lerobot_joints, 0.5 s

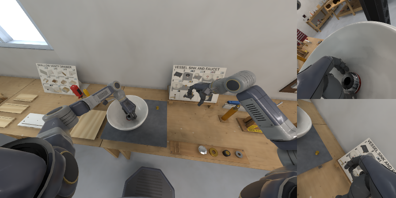R joints 57 70 -70 102 67 -76 8, 518 -207 1103, 0 0 -100, 88 48 0, 70, tips 15 4 125, 23 89 126, 6 89 125, -10 40 66, -21 39 60. L joints 41 63 -87 58 102 -88 -107, 474 197 905, 0 0 -100, 52 85 0, 58, tips 15 -11 124, 23 -84 126, 6 -85 126, -10 -41 59, -22 -40 54. Torso joints 681. Base. Camera 112 9 1538, 65 8 -76, 13 -99 0
{"right_j1.pos": 57.5, "right_j2.pos": 69.6, "right_j3.pos": -69.8, "right_j4.pos": 101.6, "right_j5.pos": 67.4, "right_j6.pos": -76.0, "right_j7.pos": 8.1, "right_grip.pos": 73, "right_thumb_x.pos": 15.1, "right_thumb_y.pos": 4.4, "right_thumb_z.pos": 124.5, "right_index_x.pos": 23.4, "right_index_y.pos": 89.1, "right_index_z.pos": 125.7, "right_middle_x.pos": 6.3, "right_middle_y.pos": 89.3, "right_middle_z.pos": 125.0, "right_ring_x.pos": -9.9, "right_ring_y.pos": 40.1, "right_ring_z.pos": 66.3, "right_little_x.pos": -21.3, "right_little_y.pos": 39.3, "right_little_z.pos": 59.7, "left_j1.pos": 40.8, "left_j2.pos": 63.4, "left_j3.pos": -87.2, "left_j4.pos": 58.3, "left_j5.pos": 101.5, "left_j6.pos": -88.1, "left_j7.pos": -106.6, "left_grip.pos": 61, "left_thumb_x.pos": 15.2, "left_thumb_y.pos": -11.4, "left_thumb_z.pos": 124.3, "left_index_x.pos": 23.4, "left_index_y.pos": -84.3, "left_index_z.pos": 125.6, "left_middle_x.pos": 6.1, "left_middle_y.pos": -84.8, "left_middle_z.pos": 125.6, "left_ring_x.pos": -10.2, "left_ring_y.pos": -40.9, "left_ring_z.pos": 59.3, "left_little_x.pos": -22.1, "left_little_y.pos": -40.4, "left_little_z.pos": 53.7, "t1.pos": 680.7, "forward.pos": 0.0, "left.pos": 0.0, "turn_left.pos": 0.0}

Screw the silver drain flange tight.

{"right_j1.pos": 57.4, "right_j2.pos": 69.6, "right_j3.pos": -69.9, "right_j4.pos": 101.5, "right_j5.pos": 67.4, "right_j6.pos": -75.9, "right_j7.pos": 8.0, "right_grip.pos": 73, "right_thumb_x.pos": 15.2, "right_thumb_y.pos": 4.2, "right_thumb_z.pos": 124.5, "right_index_x.pos": 23.4, "right_index_y.pos": 89.3, "right_index_z.pos": 125.7, "right_middle_x.pos": 6.2, "right_middle_y.pos": 89.4, "right_middle_z.pos": 125.0, "right_ring_x.pos": -9.9, "right_ring_y.pos": 40.1, "right_ring_z.pos": 66.4, "right_little_x.pos": -21.0, "right_little_y.pos": 39.5, "right_little_z.pos": 59.8, "left_j1.pos": 65.4, "left_j2.pos": 54.3, "left_j3.pos": -93.5, "left_j4.pos": 86.8, "left_j5.pos": 80.4, "left_j6.pos": -57.4, "left_j7.pos": -46.8, "left_grip.pos": 57, "left_thumb_x.pos": 15.3, "left_thumb_y.pos": -11.3, "left_thumb_z.pos": 124.3, "left_index_x.pos": 23.3, "left_index_y.pos": -82.1, "left_index_z.pos": 125.6, "left_middle_x.pos": 6.1, "left_middle_y.pos": -82.0, "left_middle_z.pos": 125.6, "left_ring_x.pos": -10.2, "left_ring_y.pos": -40.6, "left_ring_z.pos": 65.3, "left_little_x.pos": -21.5, "left_little_y.pos": -40.0, "left_little_z.pos": 58.0, "t1.pos": 681.0, "forward.pos": -0.1, "left.pos": 0.1, "turn_left.pos": 0.0}
